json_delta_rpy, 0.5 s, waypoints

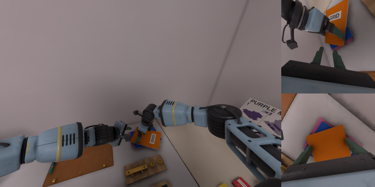R 611 -171 35, 17 21 -96, 77 -64 0, 110. L 589 -85 108, 48 -60 -64, -41 50 -76, 32. Base. Camera 169 -27 597, 83 -27 -49, -31 -95 0

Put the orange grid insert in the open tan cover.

{"right": {"position": {"x": 1.7, "y": -4.0, "z": -11.0}, "rotation": {"roll": -0.5, "pitch": 0.6, "yaw": -11.7}}, "left": {"position": {"x": 1.7, "y": -0.3, "z": -0.6}, "rotation": {"roll": 0.0, "pitch": 0.1, "yaw": 0.0}}, "base": {"forward": -0.3, "left": 0.0, "turn_left": 0.0}}
